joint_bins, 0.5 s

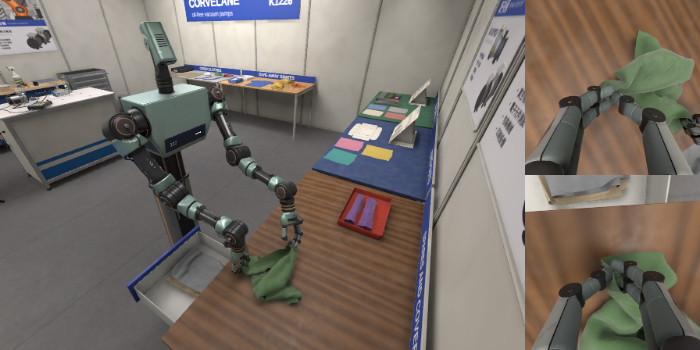R joints 23 -9 62 -7 -85 -88, 532 -151 822, 0 3 -100, -3 100 3, 0, tips 0 -7 146, 12 5 147, -12 5 147. L joints 39 -15 47 4 -63 71, 682 25 913, 36 -30 -89, -45 -89 12, 0, tips 0 7 147, 12 -6 146, -12 -8 148. Torso joints 845. Base. Camera 978 -605 1716, -49 68 -55, 82 57 -2

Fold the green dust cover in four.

125 129 148 136 112 117 0 128 128 128 128 128 128 128 128 128 115 133 157 139 114 127 0 128 128 128 128 128 128 128 128 128 128 128 128 128
